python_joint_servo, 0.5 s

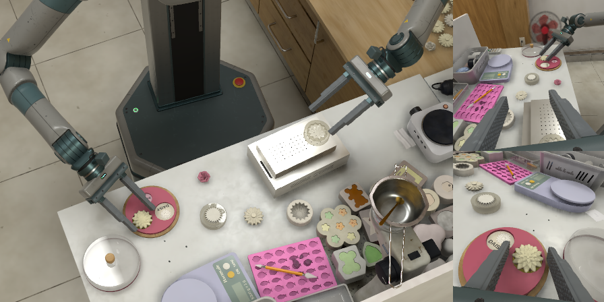R joints -5 46 -9 112 -118 41 -22, 575 -316 781, 67 48 -56, 58 -81 0, 64. L joints 67 68 -78 117 -59 35 -52, 554 179 993, 22 -85 -49, -97 -25 0, 70. Torso joints 710. Base. Camera 1384 -390 2545, -46 17 -87, 32 95 2
right.servo_j([-0.084, 0.802, -0.151, 1.955, -2.054, 0.714, -0.379])
right.gripper.move(0.064)
left.servo_j([1.161, 1.187, -1.360, 2.035, -1.022, 0.617, -0.903])
left.gripper.move(0.070)
torso.move(0.710)
base.move(0.000, 0.000, 0.000)

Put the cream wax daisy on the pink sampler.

right.servo_j([0.028, 0.794, -0.192, 2.038, -2.086, 0.841, -0.291])
left.servo_j([1.161, 1.187, -1.359, 2.034, -1.022, 0.618, -0.904])
